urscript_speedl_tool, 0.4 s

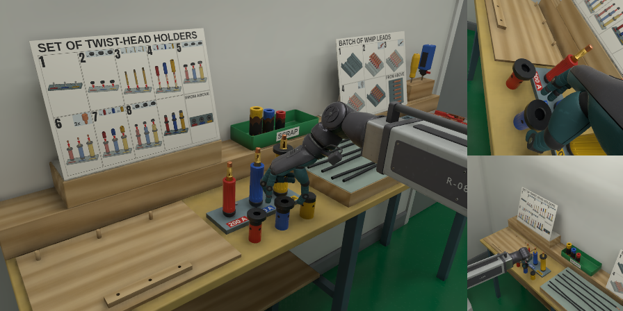R 129 487 795, 0 100 0, -99 0 14, 60, tips 15 10 122, 24 86 123, 7 85 123, -8 31 79, -18 32 70. Base. Camera 572, 1 43 90, 100 -1 0

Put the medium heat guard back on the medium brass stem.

speedl(in_tool([0.002, 0.000, 0.016, 0.00, 0.00, 0.00]), a=5)
rq_move(121)
set_thumb([0.000, 0.009, 0.000])
set_index([0.000, -0.015, 0.000])
set_middle([0.000, -0.020, 0.000])
set_ring([0.000, 0.000, 0.000])
set_little([0.000, 0.000, 0.000])
set_base([0.000, 0.000, 0.000])
